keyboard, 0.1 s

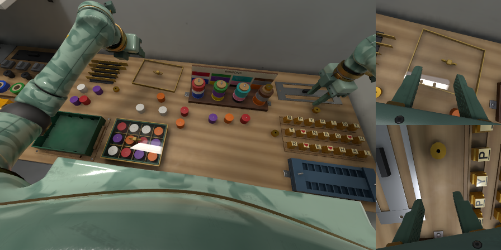R 501 481 354, -1 100 0, 2 0 -100, 42. L -199 386 485, 9 82 57, 99 -1 -14, 47. Base. Camera 568, 0 90 43, 100 0 0

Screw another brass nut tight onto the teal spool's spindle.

R> d11 f4 s2 q10
